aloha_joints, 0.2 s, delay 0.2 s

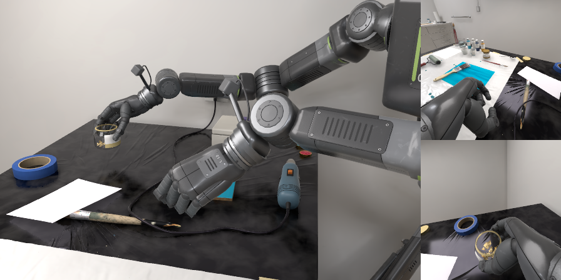R joints 23 52 2 68 38 -42 69, 568 -639 86, 64 25 -72, 36 -93 0, 65, tips 15 7 125, 21 87 126, 4 87 126, -13 83 122, -28 83 109. L joints 78 8 -85 78 -141 52 -82, 583 -142 132, 4 -56 -83, -100 -8 1, 8, tips 18 -31 106, 18 -64 108, 7 -43 74, -10 -40 66, -21 -39 59. Torso joints 266. Camera 834 388 473, -47 -80 -37, -86 51 0
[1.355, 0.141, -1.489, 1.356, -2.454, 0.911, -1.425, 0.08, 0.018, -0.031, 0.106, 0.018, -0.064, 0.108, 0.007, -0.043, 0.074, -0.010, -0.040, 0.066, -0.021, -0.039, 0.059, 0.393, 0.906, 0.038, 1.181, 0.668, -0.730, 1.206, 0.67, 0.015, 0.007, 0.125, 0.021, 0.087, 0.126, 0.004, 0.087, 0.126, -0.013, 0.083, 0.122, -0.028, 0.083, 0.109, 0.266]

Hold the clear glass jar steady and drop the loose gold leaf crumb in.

[1.355, 0.142, -1.490, 1.358, -2.457, 0.911, -1.423, 0.08, 0.018, -0.031, 0.106, 0.017, -0.063, 0.107, 0.007, -0.043, 0.074, -0.010, -0.040, 0.065, -0.021, -0.039, 0.059, 0.506, 0.901, -0.007, 0.872, 0.857, -0.580, 0.926, 0.52, 0.016, 0.024, 0.124, 0.021, 0.077, 0.125, 0.004, 0.082, 0.125, -0.013, 0.081, 0.122, -0.028, 0.083, 0.109, 0.266]
